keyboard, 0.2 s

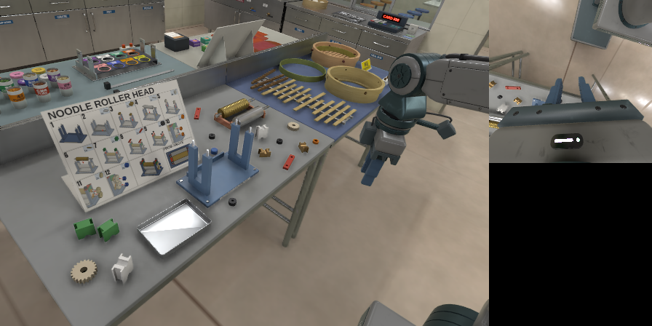R 315 390 483, 1 100 0, -29 0 -96, 32. Base. Camera 717, 8 63 77, 99 -12 0

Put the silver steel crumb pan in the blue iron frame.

> a54 f13 w2 q6
